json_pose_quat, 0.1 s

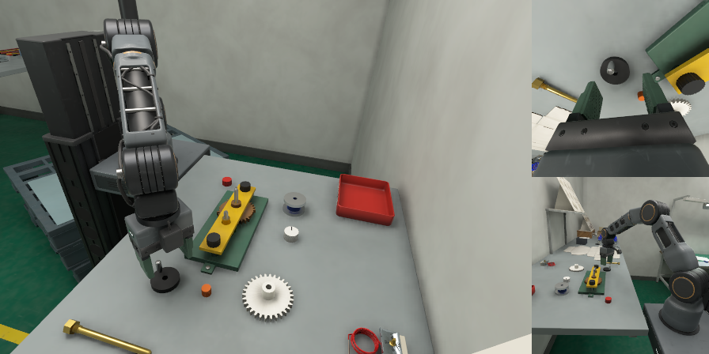R 369 -422 61, 0 0 -100, 56 83 0, 64. Base. Camera 622 -750 482, -19 83 -53, 97 25 5
{"arm": {"position": [0.369, -0.422, 0.061], "rotation": [0.001, -0.291, -0.957, 0.000], "gripper": 0.064}, "base": [0.000, 0.000, 0.000]}

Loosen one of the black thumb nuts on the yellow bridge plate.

{"arm": {"position": [0.396, -0.390, 0.084], "rotation": [0.005, -0.348, -0.937, -0.002], "gripper": 0.042}}
